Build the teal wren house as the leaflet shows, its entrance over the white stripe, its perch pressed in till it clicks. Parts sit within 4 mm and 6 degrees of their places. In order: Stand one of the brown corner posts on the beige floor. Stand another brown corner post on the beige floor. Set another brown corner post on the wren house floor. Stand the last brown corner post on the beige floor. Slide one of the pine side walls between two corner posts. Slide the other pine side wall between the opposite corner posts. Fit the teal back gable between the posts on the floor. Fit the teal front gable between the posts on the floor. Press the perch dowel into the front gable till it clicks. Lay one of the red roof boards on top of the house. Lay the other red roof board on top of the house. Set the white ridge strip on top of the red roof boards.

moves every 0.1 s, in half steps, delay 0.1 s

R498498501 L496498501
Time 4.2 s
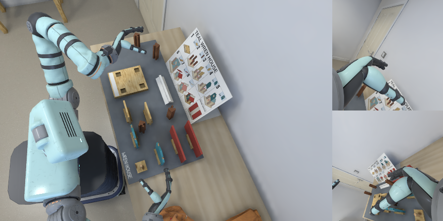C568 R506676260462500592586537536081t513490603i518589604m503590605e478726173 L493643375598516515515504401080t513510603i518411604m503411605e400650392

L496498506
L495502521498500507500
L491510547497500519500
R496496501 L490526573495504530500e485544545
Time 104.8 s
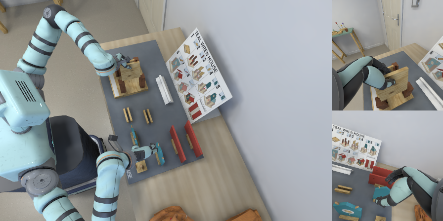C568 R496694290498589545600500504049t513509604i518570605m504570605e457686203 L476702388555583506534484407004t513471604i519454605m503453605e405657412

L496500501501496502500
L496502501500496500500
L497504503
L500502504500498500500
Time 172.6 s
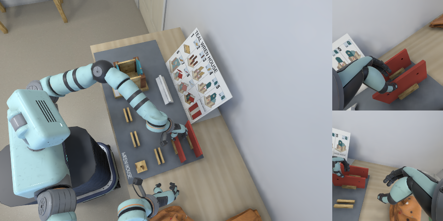C568 R517694253505589545599500489030t512518604i520560605m506561605e453677175 L536726306508597475405500467029t512481604i518440605m503440606e453671359

hold
hold
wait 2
L499510496
L500522489t500498500i500502500m500502500
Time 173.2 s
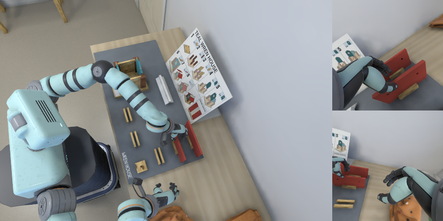C568 R516694253505589545599500489030t512518604i520560605m506561605e453677175 L536726306508597476405500467029t512481604i518440605m503440606e453671359

L502528488t500496500
L501530491499502498500t500498500m500503500
L500526494t500498500
L498518494t501492498i499505499m500503499
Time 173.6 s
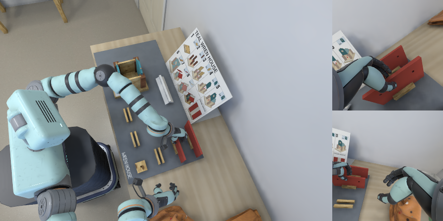C568 R517694253505589545599500489030t512518604i520560605m506561605e453677175 L536733304509597475405500468024t513479604i518442605m503443605e455675357

L497510497t500499500i500501500m500501500
Lt500494499i500504499m500502499
Lt499504501i500499501m500499500
Lt500501501i500501501m500502500
Lt500498501i500503501m500504501
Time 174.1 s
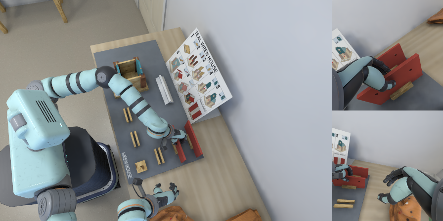C568 R516694253505589545599500489030t512518604i520560605m506561605e453677175 L537735303509597475405501468017t513474604i518445605m503445605e456677356

Li500505500
Lt500495500i500506500m500505500
Lt500495500i500506500m500506500
L496496501t500495500i500506500m500506500
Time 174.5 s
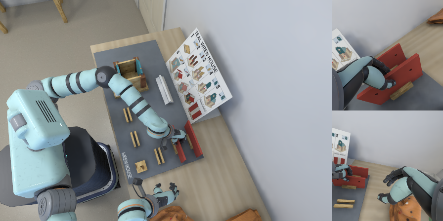C568 R516694253505589545599500489030t512518604i520560605m506561605e453677175 L537735303509597475405501468011t513472605i518449606m503449606e456677356

Li500507500m500506500
Lt500496499i500504499m500502499
Lt501488496i499507497m500503498
Lt502481492i499510494m500505496
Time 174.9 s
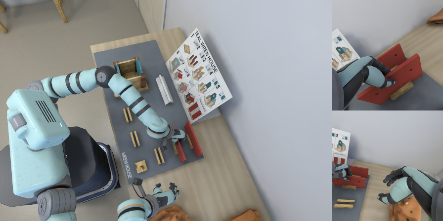C568 R516694253505589545599500489030t512518604i520560605m506561605e453677175 L537735303509596475405501468006t513472605i518453607m503453606e456677356

Lt502479492i499510495
Lt502481492i499511494
hold
Lt502483493
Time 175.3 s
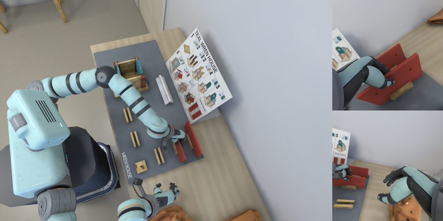C568 R517694253505589545599500489030t512518604i520560605m506561605e453677175 L537735303509597475405500468004t513469604i518453606m503453605e456677356

hold
L496492501
L496476501
L495460504498498501500
